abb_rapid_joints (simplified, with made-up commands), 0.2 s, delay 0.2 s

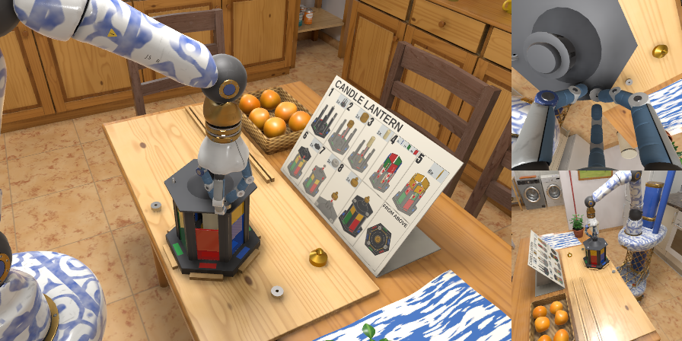R joints -21 20 -45 110 18 57 57, 451 -112 208, 1 2 -100, 1 -100 -2, 23, tips 0 -25 147, 9 6 141, -20 12 147. Torso joints 499. Base. Camera -13 -537 763, 63 48 -61, 62 -78 3
MoveAbsJ [-20.8,19.7,-45.0,110.3,18.4,56.9,56.7], v10, fine, tool0;
g_MoveTo 23.5;
Set_thumb [0.0,-24.6,147.0];
Set_index [9.3,6.1,140.8];
Set_middle [-20.3,11.7,146.7];
Set_torso [499.3];
Set_base [0.0,0.0,0.0];

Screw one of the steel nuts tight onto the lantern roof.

MoveAbsJ [-20.5,20.2,-44.8,110.2,18.8,56.7,56.4], v10, fine, tool0;
g_MoveTo 42.8;
Set_thumb [0.0,-23.7,146.4];
Set_index [36.2,20.2,150.6];
Set_middle [-20.5,11.5,146.5];
Set_base [0.1,0.0,0.0];
